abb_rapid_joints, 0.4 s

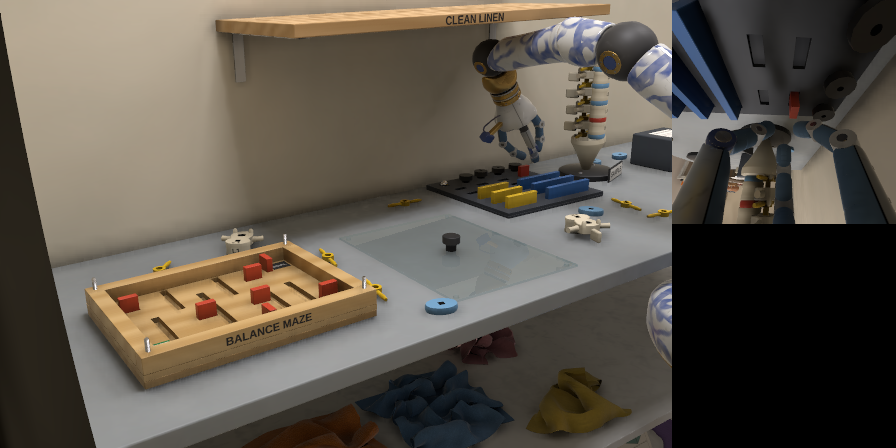R joints -19 49 -26 57 -12 79 32, 648 -62 65, 0 -52 -86, 88 -42 25, 24, tips 0 -20 147, 17 11 146, -17 10 146. Torso joints 374. Base. Camera -454 1130 433, 81 -50 -32, -53 -85 -3
MoveAbsJ [-19.1,48.6,-26.5,56.9,-11.9,78.5,32.2], vmax, fine, tool0;
g_MoveTo 24.1;
Set_thumb [0.0,-20.3,146.5];
Set_index [17.2,10.6,146.3];
Set_middle [-17.2,9.7,146.1];
Set_torso [374.0];
Set_base [0.0,0.0,0.0];

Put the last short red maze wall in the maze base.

MoveAbsJ [-11.5,51.1,-22.4,48.3,-4.1,83.3,29.4], vmax, fine, tool0;
g_MoveTo 23.9;
Set_thumb [0.0,-20.1,146.2];
Set_index [16.9,10.5,146.3];
Set_middle [-16.6,10.1,145.9];
Set_base [0.0,-0.2,0.0];
